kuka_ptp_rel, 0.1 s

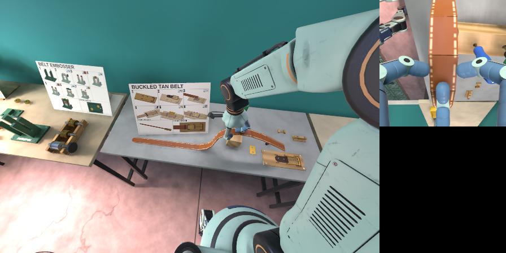R joints -19 16 121 -19 46 64, 380 75 221, -1 -23 -97, 86 -50 11, 28, tips 0 -27 134, 23 15 133, -10 6 127. Torso joints 320. Base. Head 9 57. Camera 37 220 758, 53 8 -84, 15 -99 0

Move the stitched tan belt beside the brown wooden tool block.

PTP_REL {A1 0.25, A2 2.96, A3 0.50, A4 -2.05, A5 -2.92, A6 2.18}
GRIP(12.5)
SET_index({index_x 0.9, index_y -0.9, index_z 0.0})
